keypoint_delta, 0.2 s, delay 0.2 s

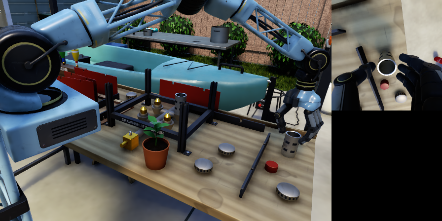R 505 443 786, 3 100 -3, 67 -5 -74, 61, tips 0 -43 176, 30 41 178, 0 41 178, -30 40 178. Base. Camera 544, 1 42 91, 100 -3 0

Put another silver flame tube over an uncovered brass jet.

R500515500509499491492500510t500509499i500494500m500494499r500494499 B500500500
